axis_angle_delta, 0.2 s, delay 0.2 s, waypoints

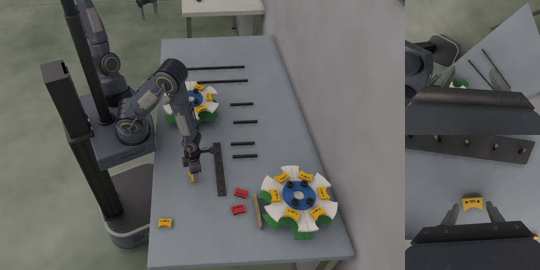R 240 -407 859, 0 0 -100, -20 -98 0, 65. L 365 386 1222, 0 1 -100, 92 39 0, 81. Base. Camera -81 -1185 2036, 29 61 -74, 90 -44 -1

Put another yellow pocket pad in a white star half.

right position: 0.0 -0.1 -2.2; rotation: -0.06 -0.31 -0.95 0.6
left position: 0.0 0.0 0.0; rotation: -0.22 -0.10 -0.97 0.3
base: 0.0 0.0 0.0
